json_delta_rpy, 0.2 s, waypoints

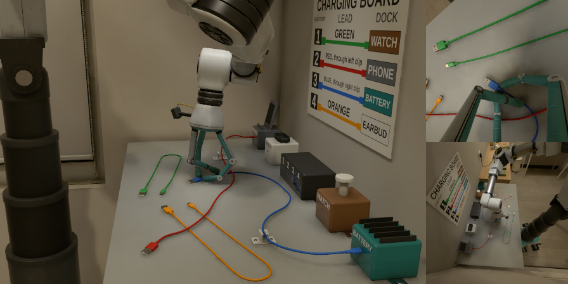R 356 -132 -19, -16 -4 -99, 95 25 -17, 43, tips 0 53 154, 13 8 167, -12 8 168. Base. Camera -8 -1017 362, 40 88 -27, 91 -41 0

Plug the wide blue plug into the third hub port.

{"arm": {"position": {"x": 0.0, "y": 0.1, "z": 0.0}, "grip": 0.17, "thumb": {"thumb_x": 0.0, "thumb_y": 0.4, "thumb_z": 0.3}, "index": {"index_x": -8.0, "index_y": -5.0, "index_z": 4.0}, "middle": {"middle_x": 8.0, "middle_y": -5.0, "middle_z": 4.0}}, "base": {"forward": 0.0, "left": -0.2, "turn_left": 0.0}}
